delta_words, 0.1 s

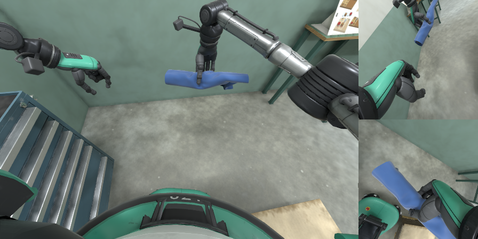R 80 372 437, -5 82 -57, 7 57 82, 24, tips 20 18 125, 21 61 127, 4 53 126, -13 53 121, -28 51 109. L -277 333 352, 0 100 -1, -76 0 -65, 20, tips 15 -22 124, 16 -72 125, 6 -43 74, -10 -41 66, -21 -39 60. Base. Head 4 52. Camera 526, 0 83 55, 100 1 0

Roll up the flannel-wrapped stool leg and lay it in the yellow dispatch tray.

R right 0 close 15t497523495i499485495m500494497r500499500l501498499 L right 0 close 1t500500500i500500500m500500500r500500500l501500499 B509500489
